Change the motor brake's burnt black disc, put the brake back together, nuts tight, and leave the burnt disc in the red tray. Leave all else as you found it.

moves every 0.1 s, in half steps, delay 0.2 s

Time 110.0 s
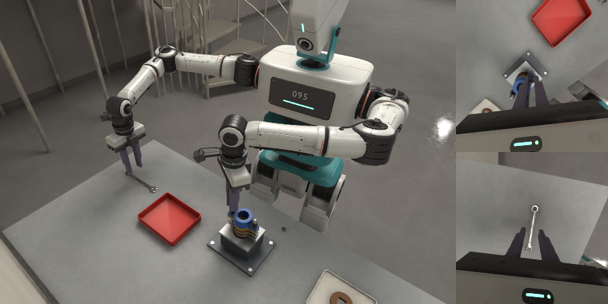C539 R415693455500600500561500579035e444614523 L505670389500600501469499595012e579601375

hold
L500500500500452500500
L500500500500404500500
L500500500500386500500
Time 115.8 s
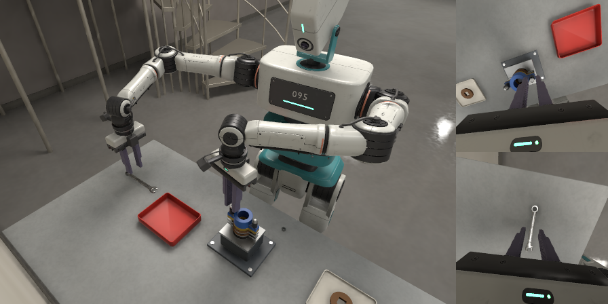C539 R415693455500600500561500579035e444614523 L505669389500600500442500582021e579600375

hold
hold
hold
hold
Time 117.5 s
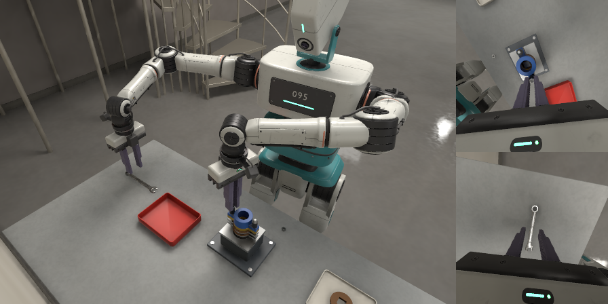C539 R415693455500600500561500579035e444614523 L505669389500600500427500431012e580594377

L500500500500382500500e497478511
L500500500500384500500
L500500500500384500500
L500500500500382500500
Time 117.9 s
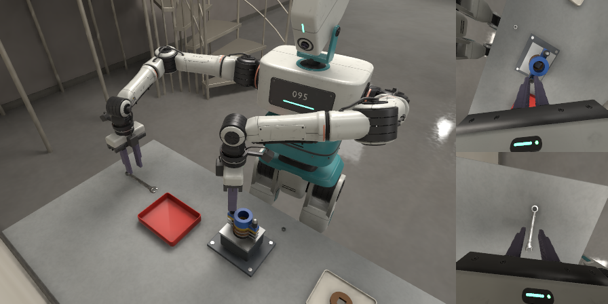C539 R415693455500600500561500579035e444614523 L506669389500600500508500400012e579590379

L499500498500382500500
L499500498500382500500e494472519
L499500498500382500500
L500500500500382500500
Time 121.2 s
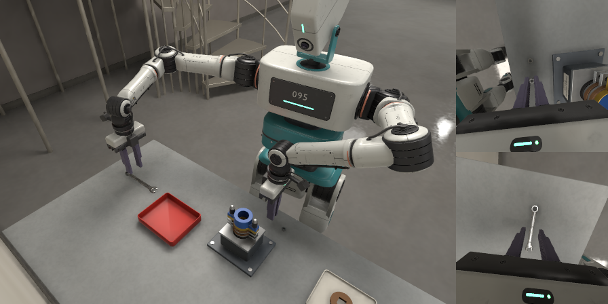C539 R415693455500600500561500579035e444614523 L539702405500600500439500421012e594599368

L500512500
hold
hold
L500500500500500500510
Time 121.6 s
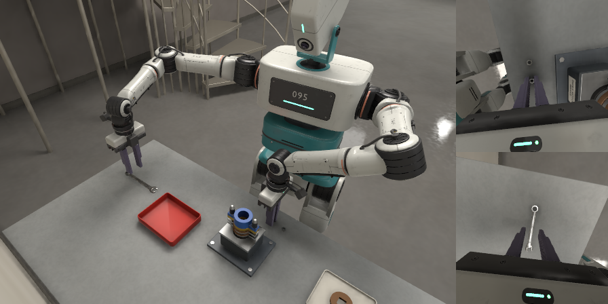C539 R415693455500600500561500579035e444614523 L539708405500600500438500421012e593603368

L500500500500500500509
hold
hold
R503498497500500500540 L500496500
R522490484500492500540 L500476500
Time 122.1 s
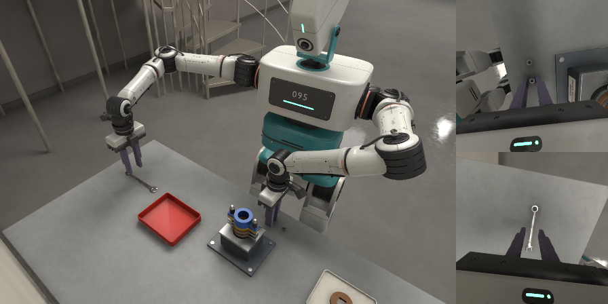C539 R415693455500600500561500579035e444614523 L539708405500600500438500421022e593603368

R544482468500480500540 L500450500
R568472450500468500540e494484477 L500422500e520450504
R584464436500460500540 L500402500e525440506
R595458430500456500540 L501390497e532440508
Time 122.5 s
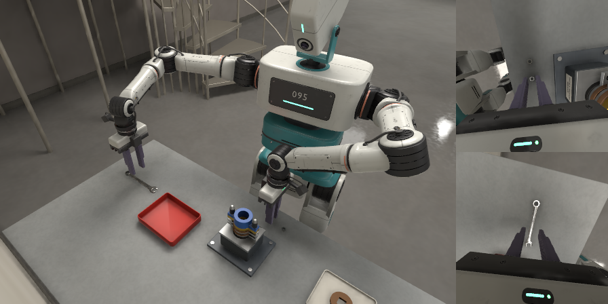C539 R419691452500600500555500583036e444614522 L539702405500600500438500421021e595600368

R598458427500456500540 L502386499e535444509
R598458427500454500500 L507386496e539448510
R600458427499454498500 L519398487
R600460427499454498500 L549452469
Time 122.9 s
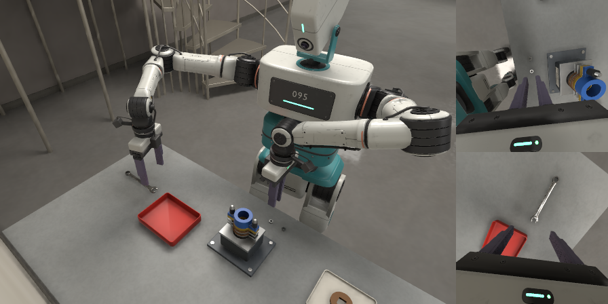C539 R439683437499600500526500597109e442609512 L539679405499600500438500421021e601587369

R600460427499454498500 L575510452
R600458427499456498500 L581548446
R597458425500456500500e523468406 L577562447e583536485
R598462427500454500500e533468403 L575568452e579538491
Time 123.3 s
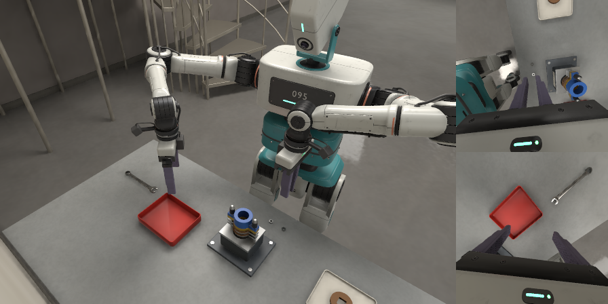C539 R461674421500600500491500600115e443604494 L549668399499600500438500421021e616584368

R598468427499454498500e540476405 L573566453e578542495
R598480427499456498500 L571564453e574544501
R596492428499458498500 L566560457e571538506
R597498430497458499500 L552548466
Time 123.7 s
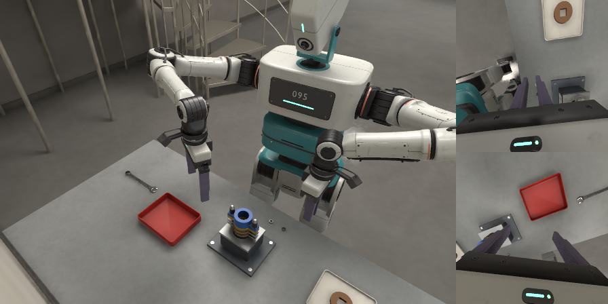C539 R483666405500600500458499591115e450598473 L565682388499600501438500421021e634593366

R595504430498460501500 L536534475
R585520438498464501500 L519518487
R570538449497470499500
R539564470497482499500
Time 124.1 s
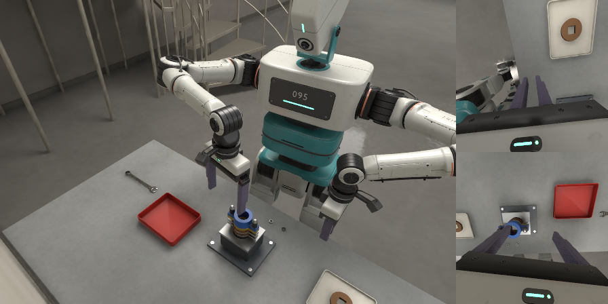C539 R504665390500600501431499573115e463597453 L577692381499600501438500421021e647600367

R511582490
R499578498
R498560501
R498532501500500500500
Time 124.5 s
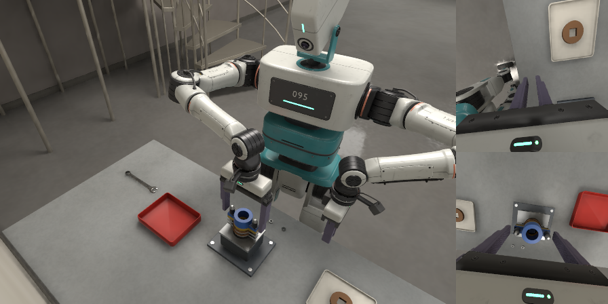C539 R514677383500600500421500562115e470604444 L578693380500600500438500421021e648601367

R498510501
hold
hold
hold
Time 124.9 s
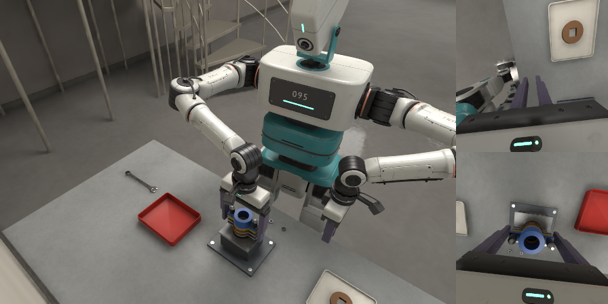C539 R513686383500600500421500562115e470608443 L578693380500600500438500421021e647600367

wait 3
R500512500
R502522499500500500460
R502516499500500500460
R500506500500500500460
hold
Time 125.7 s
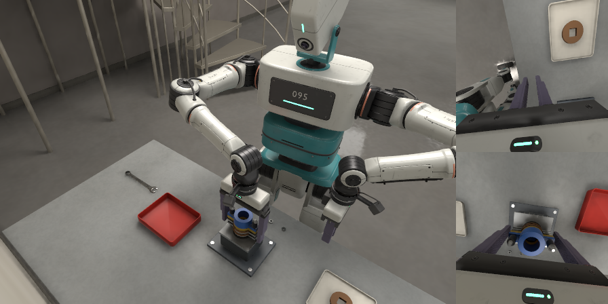C539 R514688383500600500421500562115e470609443 L578693380500600500438500421021e647600367

R500500500
R500500500500500500460
R500500500500500500490
R500500500500500500490
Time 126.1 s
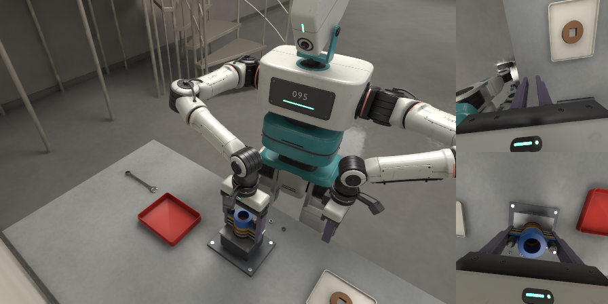C539 R514689383500600500422500562100e470610443 L578693380500600500438500421021e647600367

R500500500500500500490
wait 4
R500486500
R500470500
R502450499
R502438499e503462503
R500428500
R500430500
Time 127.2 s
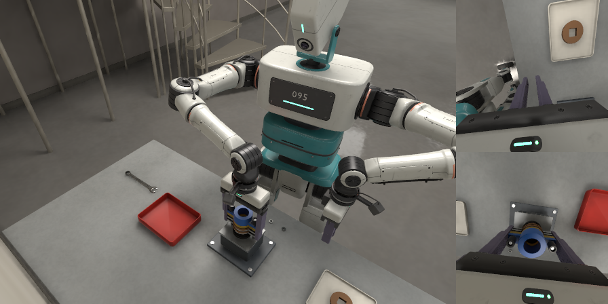C539 R514684383500600500422500562100e470608443 L577693380500600500438500421021e647600367

R500440500
R500452500
R502470499
hold
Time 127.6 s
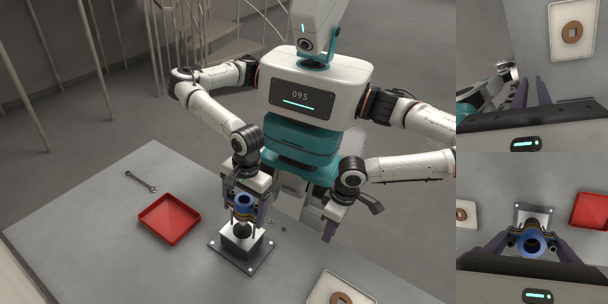C539 R513671383500600500421500562100e470600444 L578693380500600500438500421021e647600367

R501496502
hold
hold
hold
hold
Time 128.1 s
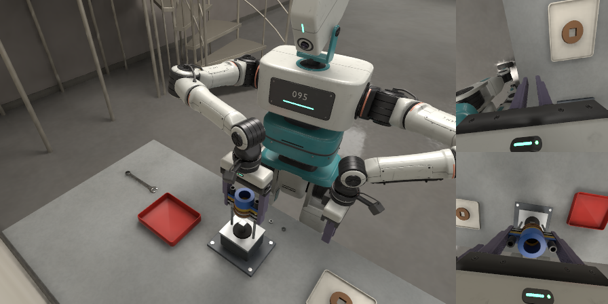C539 R514668383500600500422500562100e471599445 L578693380500600500438500421021e647600367

R500494500
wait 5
R503494501
hold
hold
hold
R492472509 L482480502
R480454521 L461456503
R452460546 L438432504
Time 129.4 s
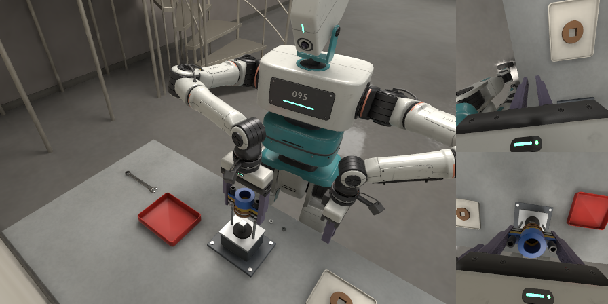C539 R514667383500600500421500562100e471599444 L578693380500600500438500421021e647600367

R428482568 L423418504
R415492579 L413412504e427446501
R412494584 L409414505500502500540
R413494586e441502602 L401432506500502500540
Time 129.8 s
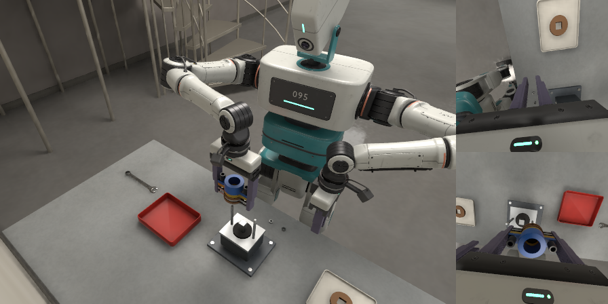C539 R504661392500600500421500562100e462596454 L565680380500600500438500421021e637594366

R412496584e450506603 L392456506501500502540
R413496582e459514600 L384480505501500502540
R418496578e468516599 L382494506498500501540
R437494563e480510580 L384502505498500501530
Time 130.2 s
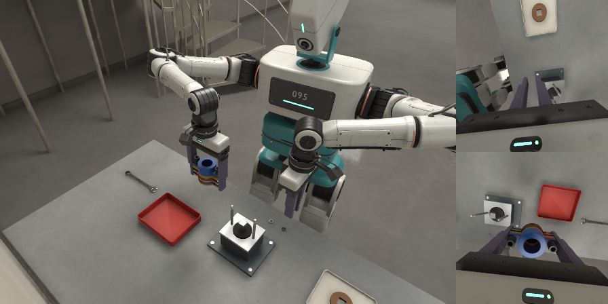C539 R485661410500600499421501562100e448598476 L544665381500600501438501422024e616585368

R454494545e489506556 L394506506
R476496523e495504529 L427520501
R494496506e499498509 L461534498
L486526496
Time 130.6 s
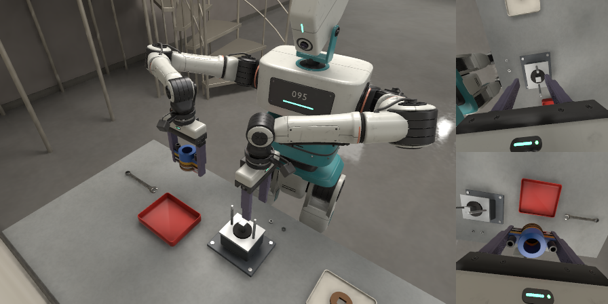C539 R471661423500600500422501562100e443601493 L518665383501600501438501422076e592587373

L497510497
hold
hold
hold
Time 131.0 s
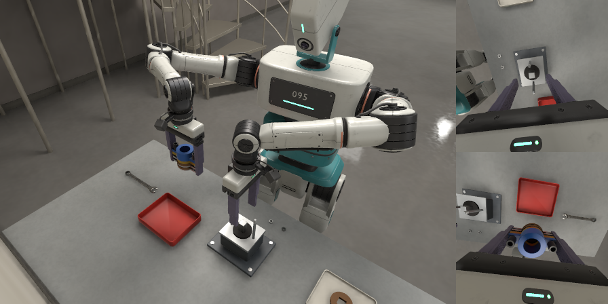C539 R470661424500600500421500562100e443601494 L513669383500600500438500422076e587590374

hold
L503498501
hold
L502498499
hold
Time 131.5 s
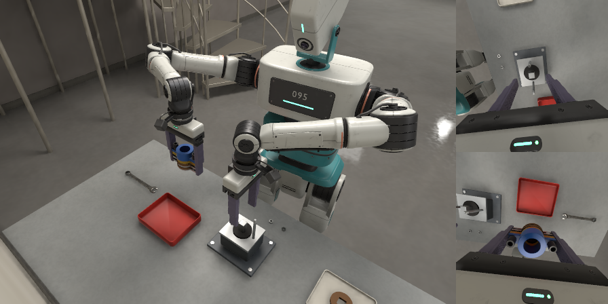C539 R470661424500600500421500562100e443601494 L513669383500600500438500422076e587590374

hold
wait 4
L503522501500502500500
L503546501
L501556502
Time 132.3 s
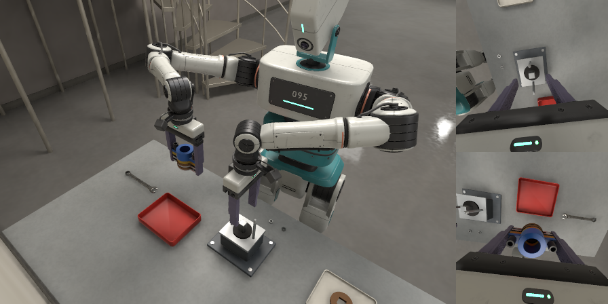C539 R470661424500600500421500562100e443601494 L513670382500600500438500422076e587590374

L500550500
L500546500
L501542502
L500538500
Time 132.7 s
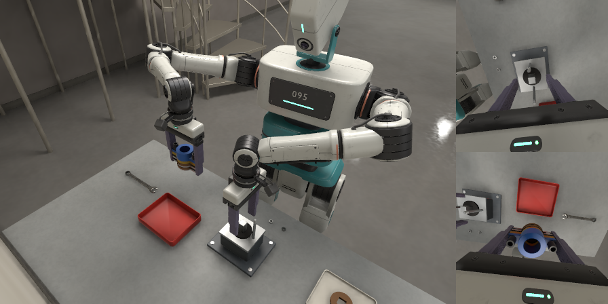C539 R470661424500600500421500562100e443601494 L513681383500600500437500422076e586595373

L500534500
L500520500
hold
L503500501
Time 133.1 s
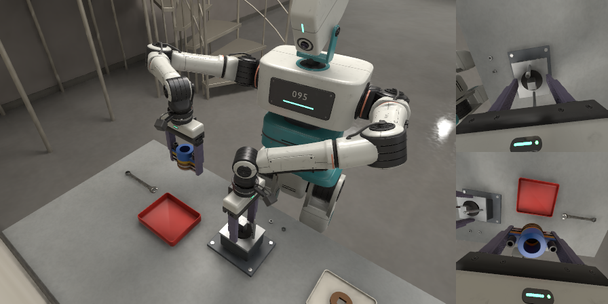C539 R470661424500600500421500562100e443601494 L513689383500600500437500422076e585600372

L503500501500500500460
L502500499500500500460
L500498500500500500460
hold
L500500500500500500460
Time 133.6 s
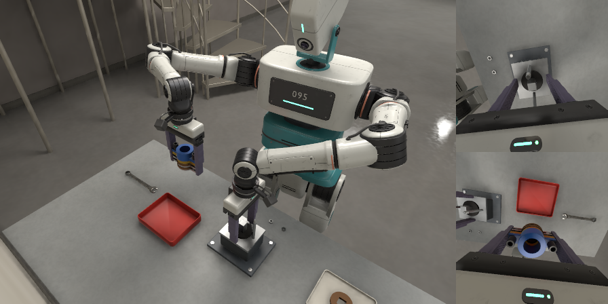C539 R470661424500600500421500562100e443601494 L513689383500600500437500422076e585600372

L502500499500500500490
L502500499500500500490
L500500500500500500490
hold
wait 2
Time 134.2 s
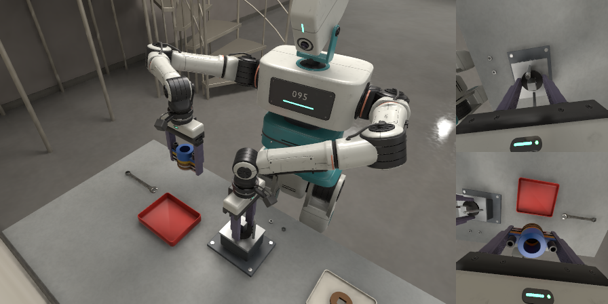C539 R470661424500600500421500562100e443601494 L513689383500600500437500422056e585600372

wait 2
R500494500500488500500 L500478500
R500494500498476501500 L500454500
R501494502498464501500 L500438500
R503494501500454500500 L500430500
R500494500500450500500 L502428499
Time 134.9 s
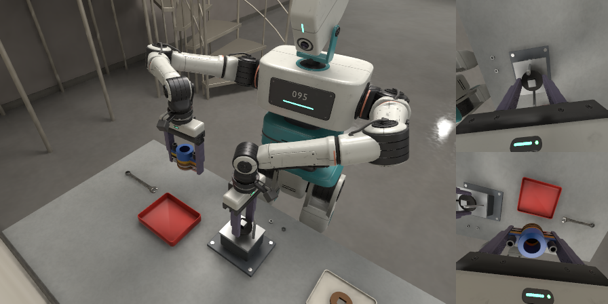C539 R470661424500600500414500552100e443601494 L513683383500600500437501422056e585598372

R500494500500448500500 L503428501e509460509
R501494502501450502500 L501428502
R503494501501454502500 L501426502500500500500
R502494499500462500500 L500422500
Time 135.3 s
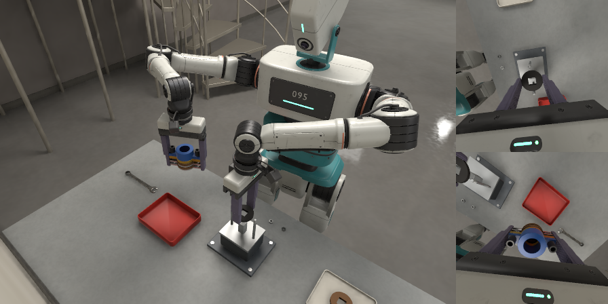C539 R470661424500600500401500516100e443602495 L514667383500600500437500422056e588590374

R500494500500474500500 L502420499
R500494500500488500500 L503434501
R500494500500496500500 L501450502
L500474500
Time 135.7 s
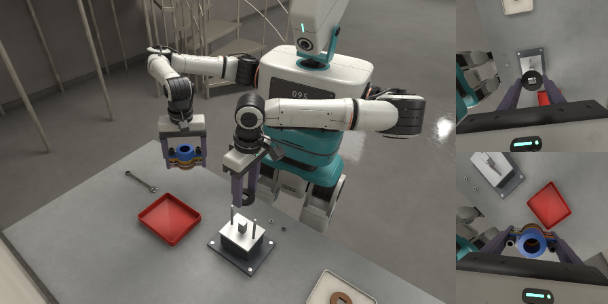C539 R470661424500600500400500491100e443603494 L514651383500600500437500422056e589583376

L500492500
hold
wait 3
L501500502
hold
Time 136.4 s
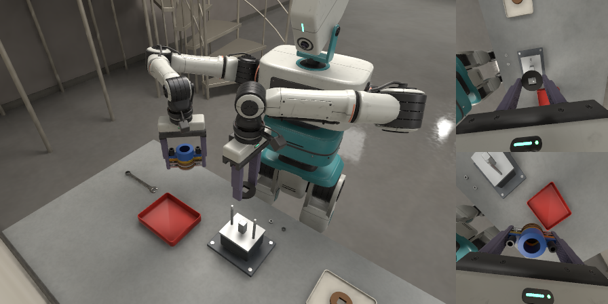C539 R470661424500600500400500490100e443603494 L513646383500600500437500422056e589581377

hold
L500500500
hold
B500500499
B501500491
B502500476
R499496503 B504500459
B505500445
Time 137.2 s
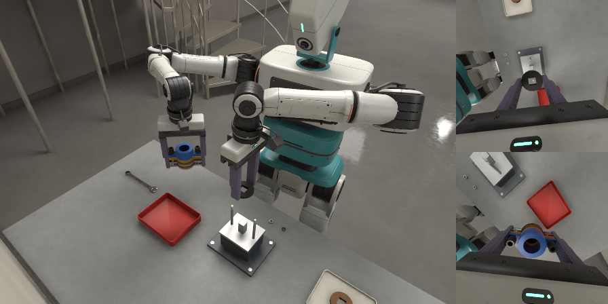C539 R469661426500600500400500492100e443603495 L511646384500600500436500423056e587581377

L499498503 B506500437
R501494502 L499498503 B507499434
B507499437
B506500445
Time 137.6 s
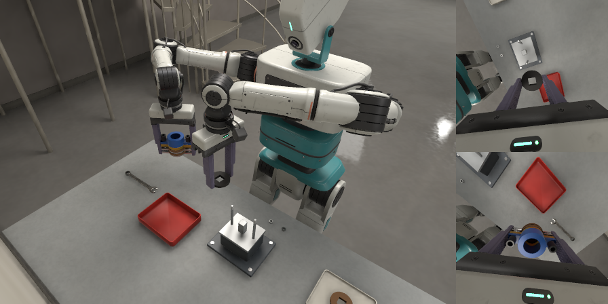C539 R459661443500600500400500509100e446603514 L494646394500600500424500435056e570581375

L502500499 B504500457
B502500473
R503494497 L504500499 B501500489
L503500497
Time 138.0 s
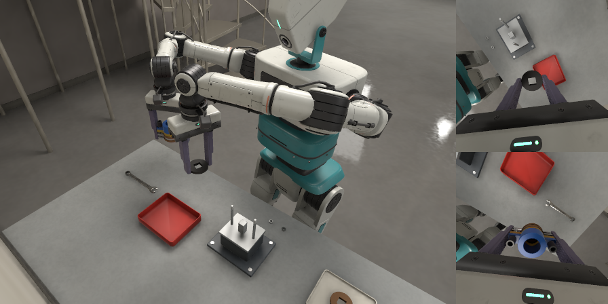C539 R453661460500600500403500524100e451603534 L480646407500600500415500448056e550581376

hold
L502498499
hold
hold
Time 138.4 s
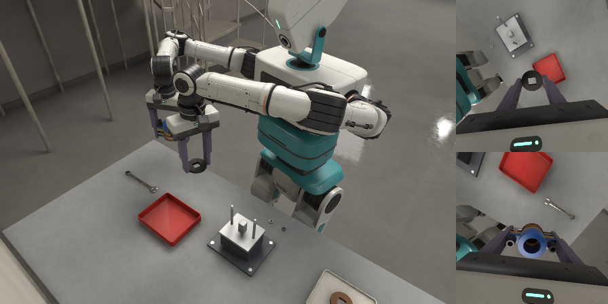C539 R453661461500600500403500525100e452603536 L480646407500600500414500448056e549581376

hold
R501494502 L500504500500504500500
R503494516 L490524501500518500500
R507494527 L479550501500536500500
R506494532 L469578502500556500500
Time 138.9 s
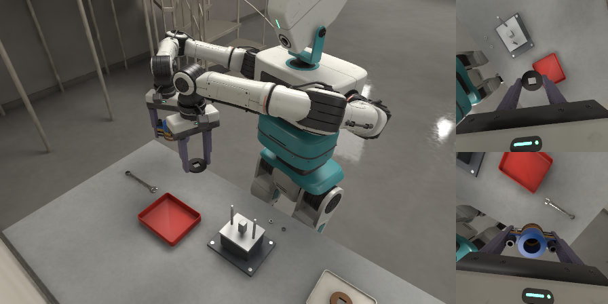C539 R453661461500600500403500525100e452603536 L480646407500600500414500450056e549581376

R505494528 L460598501501572502500
R504494518 L456606502499580503500
L454608503499580503500
L454606503499578503500
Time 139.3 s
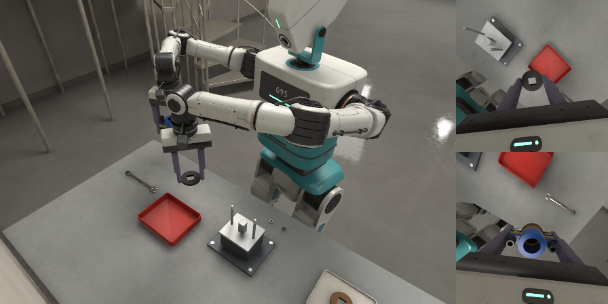C539 R454661467500600500403500525100e454604542 L473662407501600501401501487056e542592377

L458600499499574503500
L466580499499560503500
L477556499501544502500
L487528500500524500500
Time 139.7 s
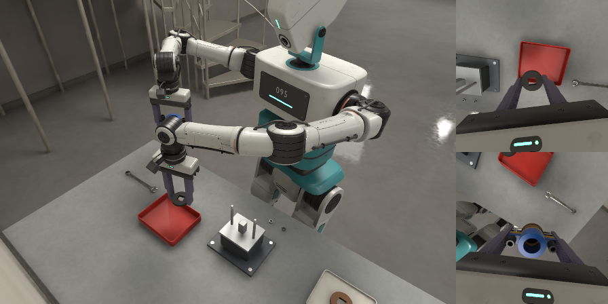C539 R454661468500600500403500525100e454604542 L464685408501600500410500544056e534608383

hold
hold
hold
hold
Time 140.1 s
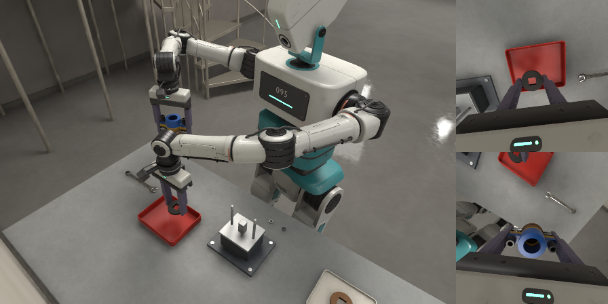C539 R454661468500600500403500525100e454604542 L460693408501600500421500562056e531614387

hold
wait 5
L502522499499502503500
L502546499
L503554501500502500500
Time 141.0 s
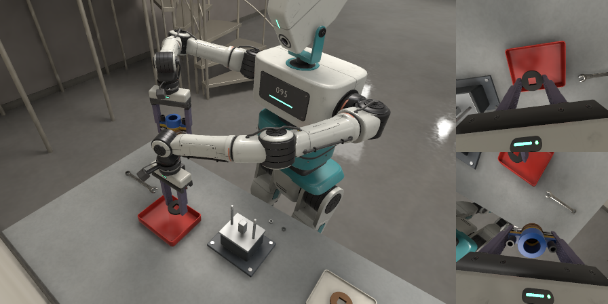C539 R454661468500600500403500525100e454604542 L460693408500600500421500562056e531613387

L500546500
L502536499
L502524499
L500512500
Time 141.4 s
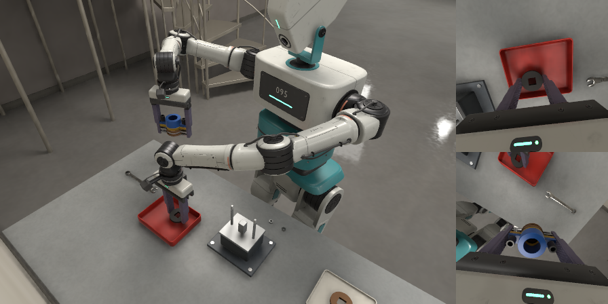C539 R454661468500600500403500525100e454604542 L461704407500600500422500563056e531619387

hold
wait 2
L502498499500500500512
hold
hold
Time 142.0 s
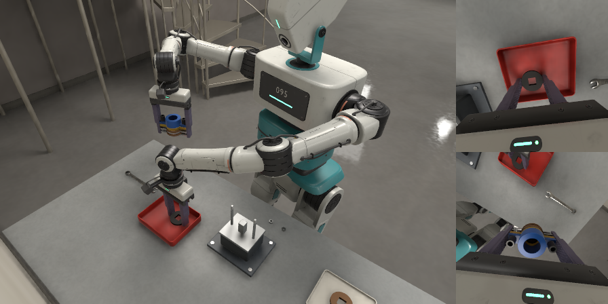C539 R454661468500600500403500525100e454604542 L461707407500600500422500563056e531621388

hold
L500500500
hold
L501486502
L501460502
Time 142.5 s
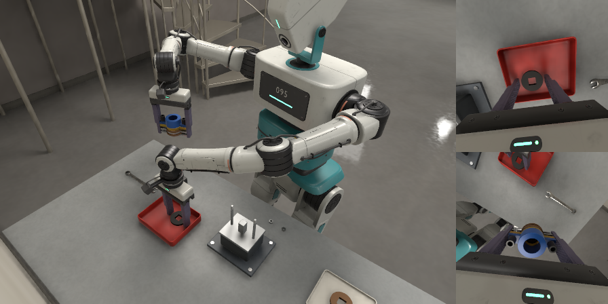C539 R454661468500600500403500525100e454604542 L461707407500600500422500563068e531621388

L505430496500498500500
L516408491500492500500e515436474
L532396481500482500500
L551394470500472500500
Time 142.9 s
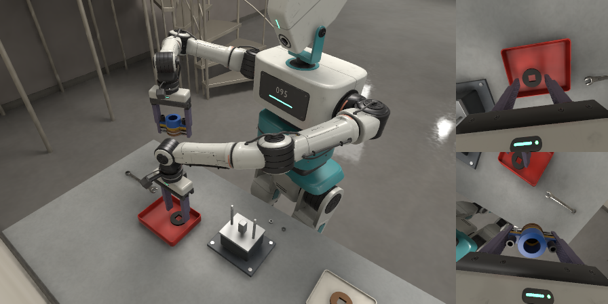C539 R454661468500600500403500525100e454604542 L461699407500600500422500562068e532616386

L567398461502464499500
L574402456502462499500
L583422451501460497500
L595452443501460497500
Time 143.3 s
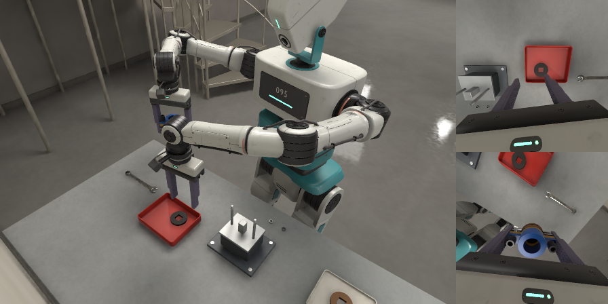C539 R454661468500600500403500525100e454604542 L471676401499600499411499546068e541600374

L606478437501460497500
L613492433501460497500e606484439
L614500432501460497500e613492446
L613502433501462497500e614500456
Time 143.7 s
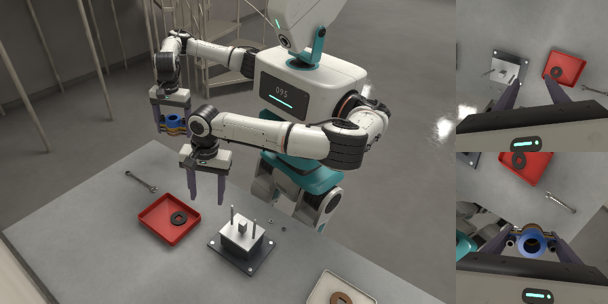C539 R454661468500600500403500525100e454604543 L490664390499600500402499518068e561592360

L613502433501462497500
L613500433499462498500
L612502431499462496500
L612504431501462496500
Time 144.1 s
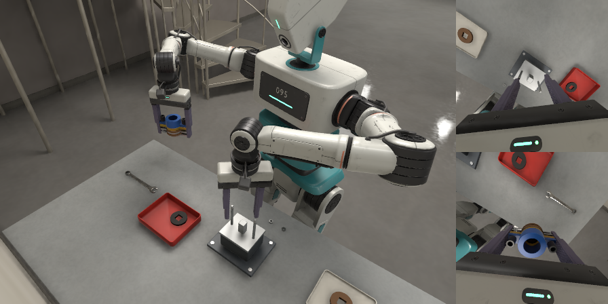C539 R454662468500600500403500525100e454604542 L514664375499600500401499489068e586592350

L611514434501460497508e616534501
L606530437499462498500e611540510
L599548442499462498500e598546516
L592560446499464498500
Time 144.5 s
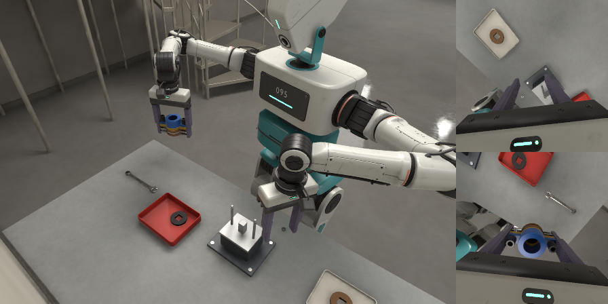C539 R454661468500600500403500525100e454604542 L538665361499600500408499461068e613598348

L586566448499464498500
L586568448499464498500
L584566449499466498500
L583564451499468498500
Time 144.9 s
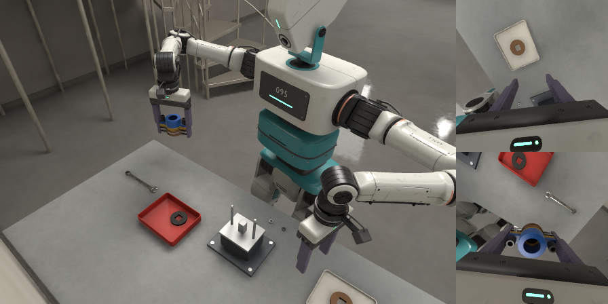C539 R454661468500600500403500525100e454604542 L558677349499600500422499438076e634609353

L569558460499470498500
L546550472500476500500
L525534485500486500500
L509516495
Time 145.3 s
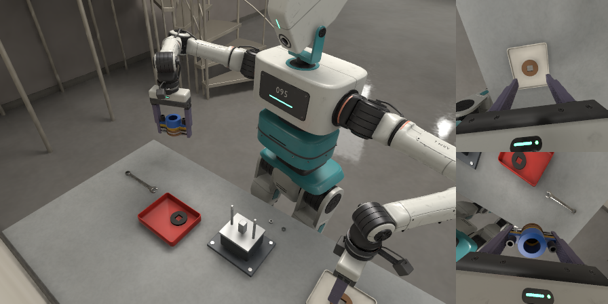C539 R454661468500600500403500525100e454604542 L575691339500600500440500420076e647618360

hold
L500498500
hold
hold
